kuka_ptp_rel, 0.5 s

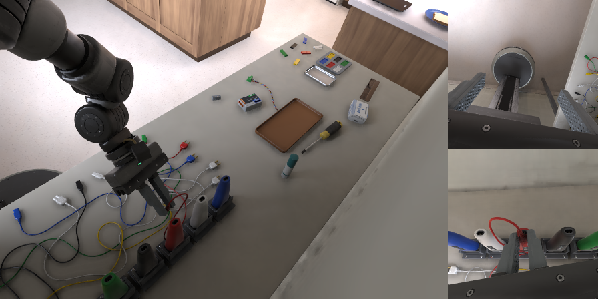R joints -16 126 -30 130 -58 -40 27, 279 -703 177, 13 -72 -68, -96 -26 9, 14. L joints 160 -6 -120 94 -36 65 -155, 383 -42 442, 0 0 -100, 0 -100 0, 110. Torso joints 753. Camera 117 -958 735, 50 40 -77, 74 -66 13

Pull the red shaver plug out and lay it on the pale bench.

R: PTP_REL {A1 13.84, A2 -0.43, A3 -8.12, A4 -1.19, A5 8.10, A6 15.03, A7 -25.60}
R: GRIP(10.1)
L: PTP_REL {A1 0.11, A2 0.07, A3 0.17, A4 0.16, A5 -0.02, A6 -0.04, A7 0.13}
